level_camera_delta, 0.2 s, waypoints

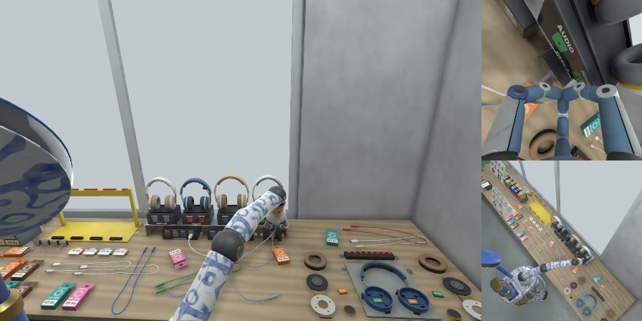R 133 680 1009, 5 87 49, 90 -25 35, 2, tips 0 -8 133, 7 4 129, -7 7 133. Base. Camera 784, -1 33 94, 100 4 0

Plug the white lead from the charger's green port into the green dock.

R499498504500500500498t500504497i501500501m505495496
